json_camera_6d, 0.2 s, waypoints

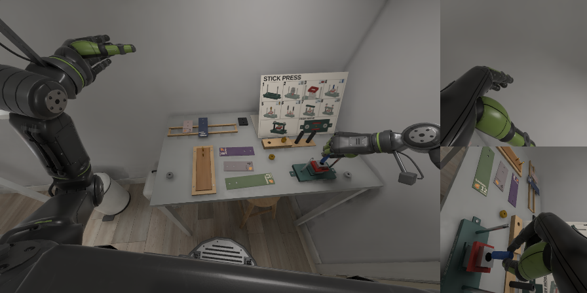R 404 32 551, 7 31 95, -96 -22 15, 3, tips 15 32 125, 16 56 126, 7 45 63, -10 42 56, -22 41 51. L -252 -249 359, 61 -58 54, 79 45 -42, 96, tips 15 12 123, 21 -106 124, 4 -106 125, -13 -107 122, -28 -104 102. Base. Camera 577, 0 -63 -77
{"right": {"position": [0.404, 0.032, 0.551], "rotation": [-0.253, 0.924, -0.287, -0.965, -0.219, 0.146], "gripper": 0.003, "thumb": [0.015, 0.032, 0.125], "index": [0.016, 0.056, 0.126], "middle": [0.007, 0.045, 0.063], "ring": [-0.010, 0.042, 0.056], "little": [-0.022, 0.041, 0.051]}, "left": {"position": [-0.252, -0.249, 0.359], "rotation": [-0.002, -0.679, -0.734, 0.790, 0.448, -0.417], "gripper": 0.096, "thumb": [0.015, 0.012, 0.123], "index": [0.021, -0.106, 0.124], "middle": [0.004, -0.106, 0.125], "ring": [-0.013, -0.107, 0.122], "little": [-0.028, -0.104, 0.102]}, "base": [0.000, 0.000, 0.000]}

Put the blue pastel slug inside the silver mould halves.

{"right": {"position": [0.408, 0.035, 0.551], "rotation": [-0.253, 0.923, -0.290, -0.965, -0.218, 0.147], "gripper": 0.000, "thumb": [0.016, 0.044, 0.121], "index": [0.018, 0.044, 0.121], "middle": [0.007, 0.044, 0.063], "ring": [-0.010, 0.042, 0.056], "little": [-0.021, 0.041, 0.051]}, "left": {"position": [-0.252, -0.250, 0.360], "rotation": [-0.003, -0.679, -0.734, 0.791, 0.448, -0.418], "gripper": 0.096, "thumb": [0.015, 0.012, 0.123], "index": [0.021, -0.106, 0.124], "middle": [0.004, -0.106, 0.125], "ring": [-0.013, -0.107, 0.122], "little": [-0.028, -0.104, 0.102]}, "base": [0.000, 0.000, 0.000]}
